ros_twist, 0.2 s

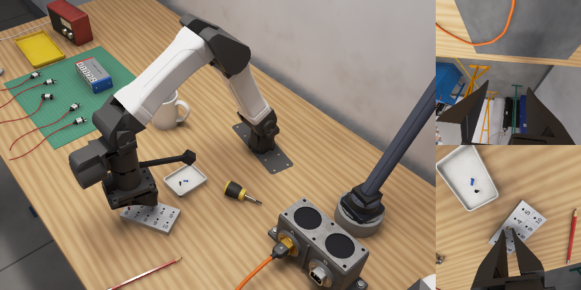R 387 -241 40, 0 0 -100, 4 100 0, 15. L 400 297 172, 49 0 -87, -1 100 0, 75. Camera 547 346 815, -34 -61 -71, -88 48 0

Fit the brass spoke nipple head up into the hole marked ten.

right_twist: {linear: {x: -0.013, y: -0.004, z: -0.040}, angular: {x: -0.01, y: 0.05, z: 0.05}}
right_gripper: {position: 0.015}
left_twist: {linear: {x: 0.000, y: 0.000, z: 0.000}, angular: {x: 0.00, y: 0.00, z: 0.00}}
left_gripper: {position: 0.075}
